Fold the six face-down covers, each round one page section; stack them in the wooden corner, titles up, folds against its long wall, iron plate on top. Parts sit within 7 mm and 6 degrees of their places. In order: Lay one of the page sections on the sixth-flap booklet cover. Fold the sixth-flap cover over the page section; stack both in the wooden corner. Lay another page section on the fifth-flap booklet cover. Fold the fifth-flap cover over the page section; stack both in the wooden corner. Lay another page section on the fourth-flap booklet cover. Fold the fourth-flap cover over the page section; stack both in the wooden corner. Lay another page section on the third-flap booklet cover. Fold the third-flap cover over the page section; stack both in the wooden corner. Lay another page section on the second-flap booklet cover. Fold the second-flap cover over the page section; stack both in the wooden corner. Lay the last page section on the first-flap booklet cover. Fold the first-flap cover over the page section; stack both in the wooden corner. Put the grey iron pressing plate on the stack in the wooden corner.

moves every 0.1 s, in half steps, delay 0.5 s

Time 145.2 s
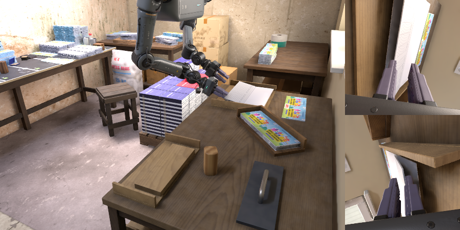C525 R573640606581541457464591519013e460583598 L580631644576552459545414476023e525559737

R461466458502476504500 L533520481499500498500
R470460448501470502500 L528508483
R489462446500466500500 L514504492
R508466448501464497500 L504500498
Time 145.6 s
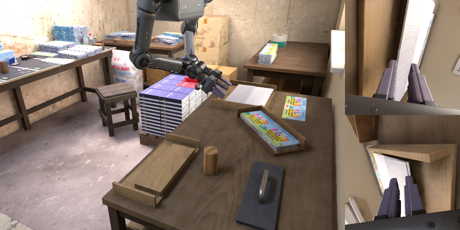C525 R569641607575554461452584525013e457582599 L585642642579543457538410480023e527565731

R523474453500464496500 L501488502499500498500
R529480456500464496500 L500478500498500495500
R537486461500464496500 L500470500492500486500
R544492465502464495500 L500466500488500477500
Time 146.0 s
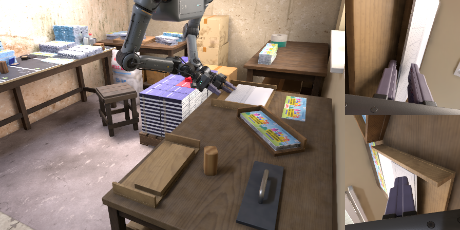C525 R562634599579555474447583517000e444579580 L591646638580542457537409481023e530570726

R551496468502464495500 L500470500488500477500
R555502471503464497500 L500476500490500483477
R560504473503464497500 L503486501495500489500
R560504473503464497500
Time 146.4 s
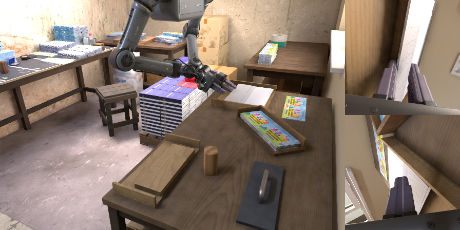C525 R567628588585553499447585500000e442573555 L592643638581538456534408482023e530570727

R558504474503464497500
R558504474501464497500 L500496500
R559504476500464496500 L498482501497500497500
R555504475503466497500 L499464503494500492500
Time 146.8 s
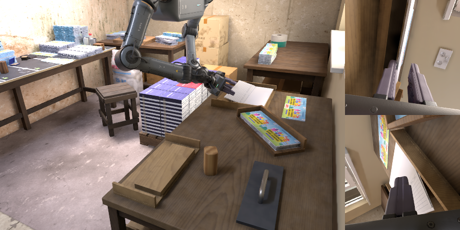C525 R578627581583550523451586487000e451568538 L591637638586523454520403490023e528570725

R543504479501474497500 L499442503492500486500
R534502487501480497500 L496428502490500483500
R525506511 L495438502493500485500
R523510531 L496456502495500489500
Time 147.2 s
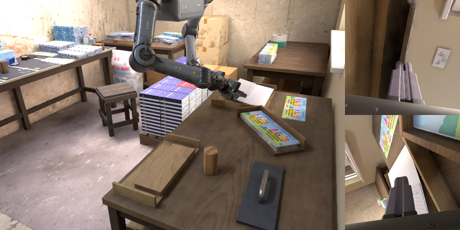C525 R591628575575548545459588476000e468567530 L591636638586521453519402490002e528570725

R526516554498500501500 L498478501
R533514564 L498496501
R526494552495500504500 L501514502501500502500
R508472532493500510500 L502530499502500505500
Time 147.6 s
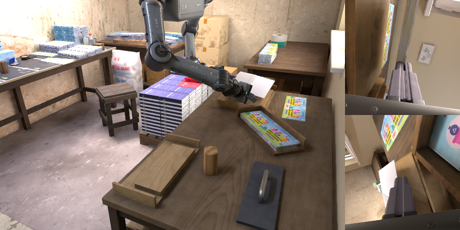C525 R600629571567545559466589470000e484564526 L591623639587510453509400496002e528568728

R479472522490502511500 L500548496504500509500
R459484525487502515500 L500560496507500510500
R449502538488500516500 L500564500508500512500
R454514545486500517500 L503562501508500512500
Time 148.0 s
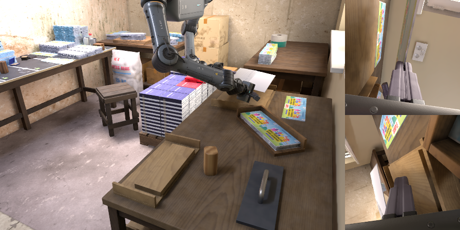C525 R606632583566546559466589469000e491568532 L590620639588506452506400498002e527567730

R463530554482500519500 L503550501507500510500
R477542556481500522500 L502534499504500509500
R506548543483500521500 L500518500
R533546525484500518500
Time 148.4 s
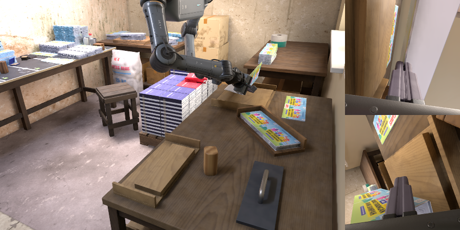C525 R601627589562557554457582462000e489567530 L591631638587513453512401494002e527569726

R528542509490500511500
R510540502
R491542500499500503500
R485538500
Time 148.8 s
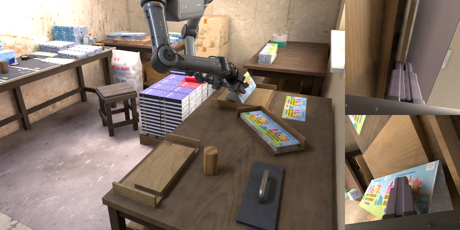C525 R594634601552572546446569452000e490569533 L591640638586521453519402491002e528571723

R486534498
R488532499
hold
hold
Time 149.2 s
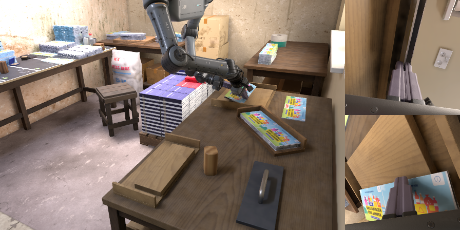C525 R599643603547578541441563449000e500571539 L591641639586522454519402490002e528571723

hold
hold
hold
hold
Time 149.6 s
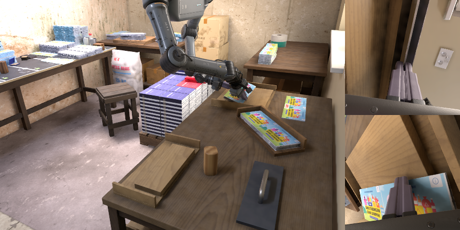C525 R598644603547577542442564450000e499571540 L591641639586522453520402490002e527571723

hold
L505498496498500501500
hold
R490524502
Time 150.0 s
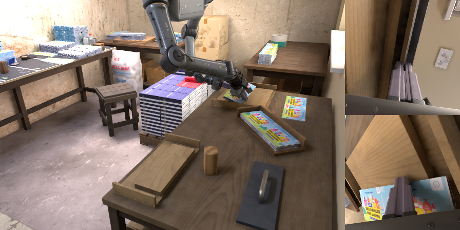C525 R598644602548577542442564450000e499571540 L591641639586522454520402490002e527571723

R496508502
R503490501
R505476502
R503470503 L505498496
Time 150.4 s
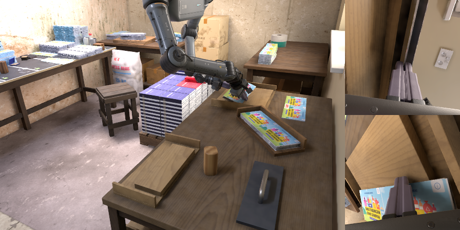C525 R598644602548577542442564450000e499571540 L591641639586522454519402489002e527571723

R502480499
hold
hold
hold
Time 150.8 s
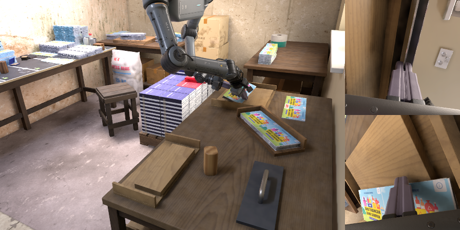C525 R598643602546579541441562449000e500571539 L591641639586522454519402489002e527571723

hold
hold
hold
L497502499
hold
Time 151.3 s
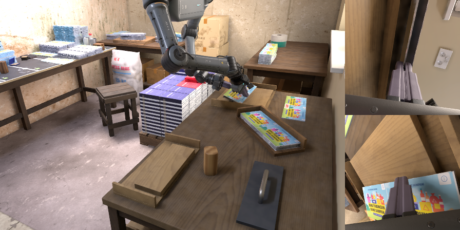C525 R599639603546579541441562448000e501570539 L591641638586522454519402490002e528571723

hold
L500500500
R499498498500500500522
R493484494
R487468491 L500498500
R478452479 L500484500500498500500
R465442472498498501540 L500466500500496500500
R443452462496496502528 L507446501500494500500
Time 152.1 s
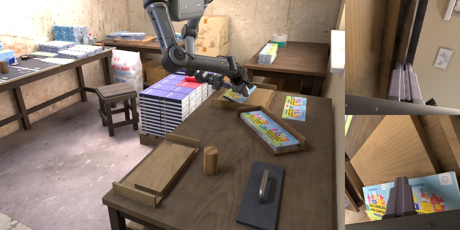C525 R599639603546579541441562448000e501570539 L591641638586522454519402490002e527571723

R426472457495492502500e445468450 L523434503498488501500
R413490453493490503500e437466452 L555448506499478503500
R409496449493488503500 L588472505502472504500
R406500448494488505500 L604486506502470505500
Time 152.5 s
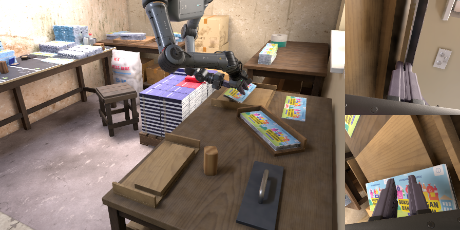C525 R595631599546579541441562448028e498568535 L591638639586522454519402490002e527571723

R409500449492490506500 L604492508501472508500
R408500451491488504500 L602498511501476508500
R405500450493488503500 L602500513502480510500e541530464
R406500448493488503500 L602502511502480510500e546528462
